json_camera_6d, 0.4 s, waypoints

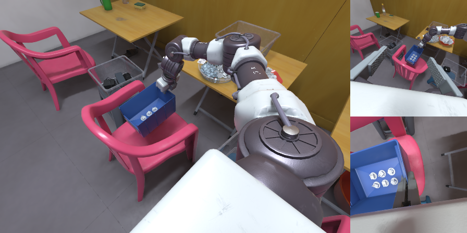R -55 -126 870, -20 36 91, 71 -59 39, 2. L -335 -29 230, 24 -48 85, 94 34 -7, 104. Camera 1115, 0 -62 -78
{"right": {"position": [-0.055, -0.126, 0.870], "rotation": [-0.679, -0.721, 0.139, 0.707, -0.589, 0.392], "gripper": 0.002}, "left": {"position": [-0.335, -0.029, 0.230], "rotation": [0.255, -0.810, -0.528, 0.936, 0.343, -0.074], "gripper": 0.104}}

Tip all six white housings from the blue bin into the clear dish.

{"right": {"position": [-0.015, -0.212, 0.798], "rotation": [-0.703, -0.697, 0.137, 0.707, -0.666, 0.238], "gripper": 0.000}, "left": {"position": [-0.334, -0.028, 0.230], "rotation": [0.255, -0.809, -0.529, 0.936, 0.343, -0.074], "gripper": 0.104}}
